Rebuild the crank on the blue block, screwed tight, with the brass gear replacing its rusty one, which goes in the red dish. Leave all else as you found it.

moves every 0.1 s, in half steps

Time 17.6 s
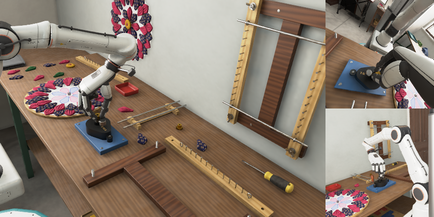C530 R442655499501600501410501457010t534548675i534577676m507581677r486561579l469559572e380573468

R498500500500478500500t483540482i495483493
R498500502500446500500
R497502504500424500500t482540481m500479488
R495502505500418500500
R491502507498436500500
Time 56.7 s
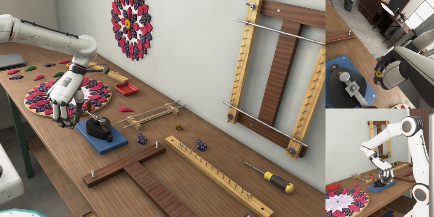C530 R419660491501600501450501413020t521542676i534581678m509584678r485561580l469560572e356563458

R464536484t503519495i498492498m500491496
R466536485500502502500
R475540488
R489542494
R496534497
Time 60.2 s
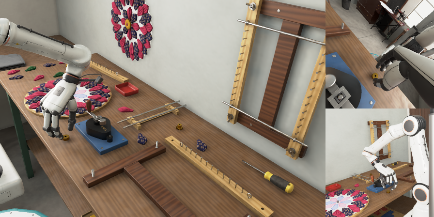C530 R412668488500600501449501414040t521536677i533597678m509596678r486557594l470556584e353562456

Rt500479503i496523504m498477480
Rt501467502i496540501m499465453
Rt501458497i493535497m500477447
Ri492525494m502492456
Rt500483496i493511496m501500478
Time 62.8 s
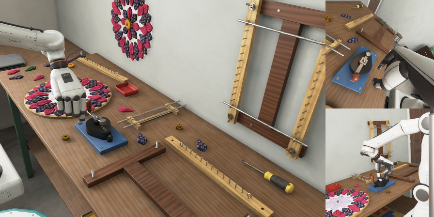C530 R425654494499600500563501423021t522536676i522594678m509562605r486557594l470556584e337561440

R515482506502458498500t500501500i499500500m500500501r499500500l500500501
R515484506502458498500t499494502i498509502r500500502
R515484506500460498500m500500503l500500502
R515486506500458498500
R517486507502456498500
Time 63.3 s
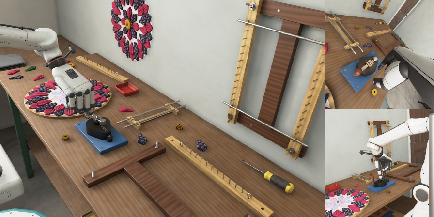C530 R429650496499600499589501454021t521537677i521596678m509562606r486557594l470556585e330563433

R515492506502458498500
R515496506502460498500
R515498506502458498500
R517498507502456498500
R517500507502458498500
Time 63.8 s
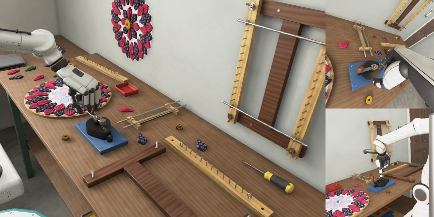C530 R434649498499600499600501493022t521536677i521596678m509562606r486557594l470556585e323564431

R515500506502460498500
R515500506502460500500
R515500506502458500500
R517500507504456499500
R517500507504456499500
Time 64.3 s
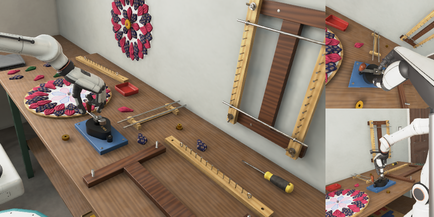C530 R438650500499600498594502534022t521536677i521596678m509562606r486557594l470556585e321564434

R517498507502460498500
R517500507502464500500
R514504504504468501500
R510504503504476501500
R506504503502486500500
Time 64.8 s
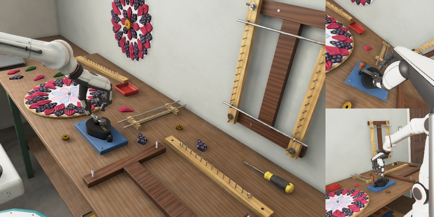C530 R442650502500600499578501562022t521536677i521596678m509562606r486557594l470556585e326562439

hold
hold
hold
R498516500500498500500
R498534500500494500500
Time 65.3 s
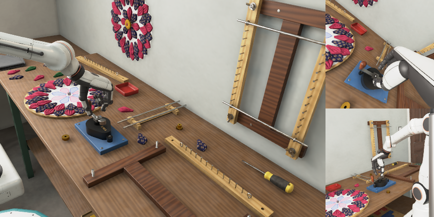C530 R442652502500600499577501564022t521536677i521596678m509562606r486557594l470556585e327562440

R500542500500494500500
R500536500502496500500
R498522500
hold
hold
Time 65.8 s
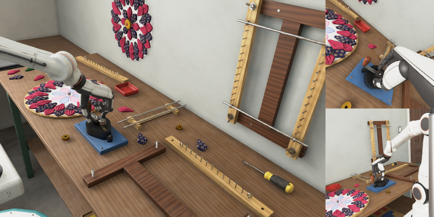C530 R441660502499600500574501567022t521536677i521596678m509562606r486557594l470556585e330562441

hold
Rt500505500i500497500
Rt500507500i500495500
Rt500507500i500495500
Rt500505500i500495500
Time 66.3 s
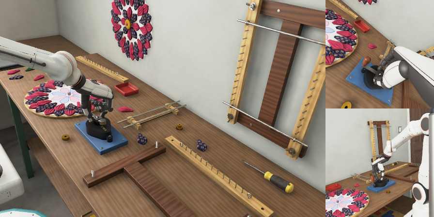C530 R441659502499600500574501567013t521543677i522591678m509562606r486557594l470556585e329562441

Rt500501500i500495500
Ri500494500
Rt501510497i501491497m500500498r500500499l500500499
Rt502520494i503483494m500499495r500500496l501500496
Rt503527491i504477491r500500496
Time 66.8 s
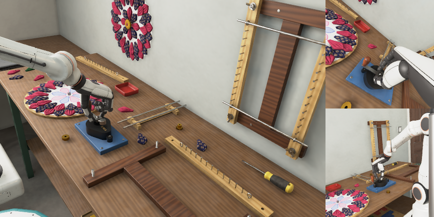C530 R441660502499600500574501567009t521545676i522588678m509561602r486557591l470556582e329562441

Rm500500495r500500496l501501496
R500498500t502525492i504477492m500500495r500500496l501501496
Rm500500495r500500496
Rm500500496r500501496l500501497
Rm500500496r499501496l500501497
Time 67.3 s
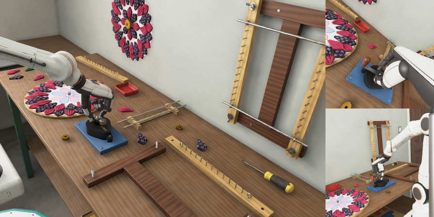C530 R441660502499600500574501567009t521545676i523588678m509561595r486558585l470557577e329562441

R500496500m500500496r499501496l500501497
R500486500m500501496r500501496l500501497
R500474500
R500462500m500502498r500502498l500501498
R502462502
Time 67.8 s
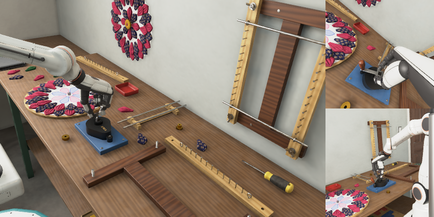C530 R442654502500600500574501567010t521545676i523588678m509563590r486559580l469559573e328562441

R504472515500506500500
R505482531500514500500t504525492m500500499r499502499
R506490541500520502500
R507496548500524502500
R507508548500524500500
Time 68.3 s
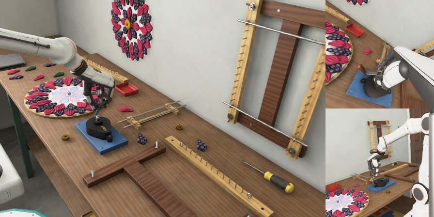C530 R443651512499600499584502554010t521545676i523588678m510564589r486561579l469559572e331562440

R509516548500522498500
R507524546500522500500
R507526546500522500500
R507526546502520498500
R508528544502520498500
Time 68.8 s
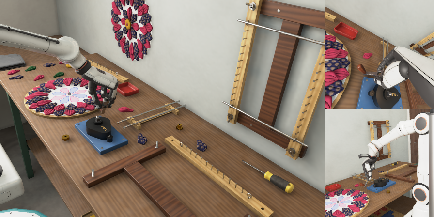C530 R446658525499600499593501536010t521545676i523588678m510564589r486561579l469559572e341561445

R506530541502520498500
R506532539500520500500
R506534537500520500500
R507536535500518500500
R502544525502512500500
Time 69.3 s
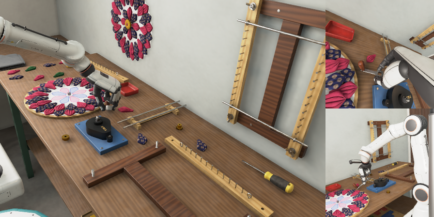C530 R448668536499600499598502519010t521545676i523588678m510564589r486561579l469559572e351562455

R500546512502506498500
R500538502
R500526500
R498516498
R498508498
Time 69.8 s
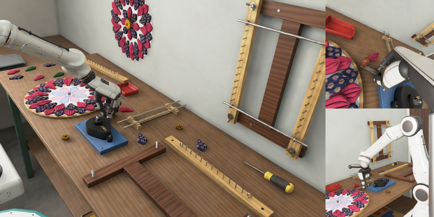C530 R448675537500600500598500517010t521545677i523587678m510564589r486561579l469559572e354563459

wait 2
Rt502513497i501489497
Rt500499500i500499500
Ri500501500
Rt500499500i500502500
Rt500499500i500503500
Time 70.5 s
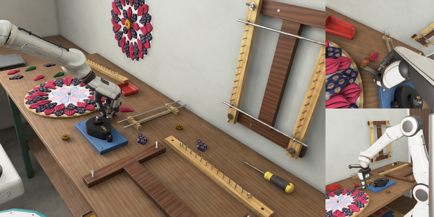C530 R448675537500600500598500518012t521543677i522588678m510564589r486561579l469559572e354563459

Rt500497500i500503500
Rt500492500i499508501m500499506r500498505l501498504
Rt501491500i499510501l500498504
Rt501492500i499511501m499499511r500497509l501497508
Rt501495500i499511501r500499506l500499505
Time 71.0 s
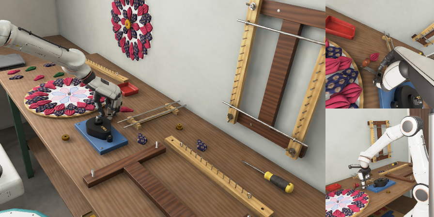C530 R448675537500600500598500518021t521535676i522593677m509562597r486558586l469557577e354563459

Ri498510501m500501505r500500505l501500504
Rt500500501i498506501m500500505r500499505l501499505
R501500496t500508499i500496500m500500503r500499503l501499503
R499488496t501518496i502485497m500500498r500500498l501500498
R498468498t502525494i503477494m500500495r500500496
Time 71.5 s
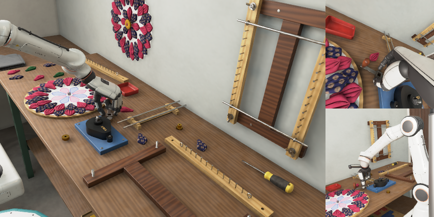C530 R448675537500600500598500518019t522539676i522595677m509562604r486557592l470555584e353563459

R500444500t499494502i499505502m500500503r500500502l500500502
R500430498m500500503r500500503l500500503
R498424498i498514503m500500503r500500503
R498430498m500500502l501500501
R500446500r500500501
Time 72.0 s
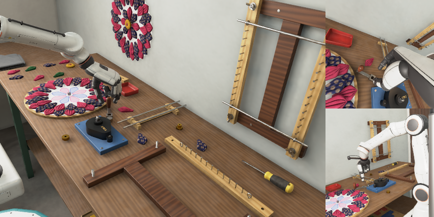C530 R448657537500600500599500517021t521537677i522596678m509562605r486557593l470556584e349561454

R500466500
R498484498
hold
hold
hold
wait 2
